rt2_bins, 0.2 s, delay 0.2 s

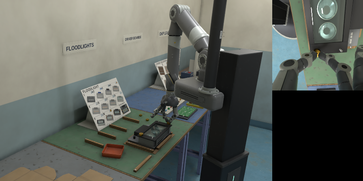R 382 -46 115, 0 -1 -100, 96 29 0, 2, tips 0 -14 176, 30 110 169, 0 12 179, -30 116 164. Base. Camera -790 1114 830, 76 -57 -31, -59 -81 4

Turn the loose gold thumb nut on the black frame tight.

0 127 127 128 128 128 37 255 128 128 128 128 127 128 128 128 128 128 124 130 128 128 128
